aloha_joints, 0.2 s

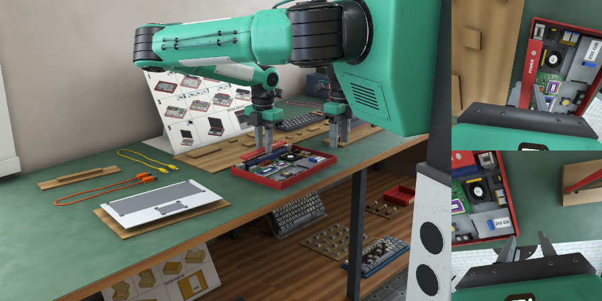R joints 82 26 -108 118 -107 74 71, 422 -50 61, 0 2 -100, 41 -91 -1, 49. L joints 83 39 -108 110 76 -71 9, 504 155 49, 0 0 -100, -91 -40 0, 24. Torso joints 673. Base. Camera -861 807 582, 88 -34 -34, -37 -93 -3
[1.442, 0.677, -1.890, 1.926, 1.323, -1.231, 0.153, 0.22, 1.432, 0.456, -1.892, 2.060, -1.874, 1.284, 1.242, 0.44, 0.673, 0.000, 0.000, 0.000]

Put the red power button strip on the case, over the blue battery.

[1.438, 0.679, -1.892, 1.927, 1.314, -1.223, 0.150, 0.16, 1.432, 0.456, -1.892, 2.060, -1.874, 1.284, 1.242, 0.44, 0.673, 0.000, 0.000, 0.000]
